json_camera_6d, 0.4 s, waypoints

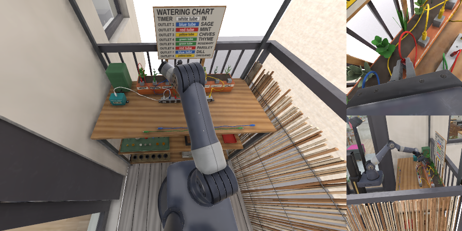R 48 -286 885, 43 -4 90, 79 50 -35, 12. Base. Camera 697, 0 -58 -81
{"arm": {"position": [0.048, -0.286, 0.885], "rotation": [0.435, -0.867, -0.245, 0.793, 0.497, -0.352], "gripper": 0.012}, "base": [0.000, 0.000, 0.000]}

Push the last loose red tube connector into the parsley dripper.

{"arm": {"position": [0.047, -0.277, 0.895], "rotation": [0.438, -0.868, -0.235, 0.793, 0.496, -0.352], "gripper": 0.000}, "base": [0.000, 0.000, 0.000]}
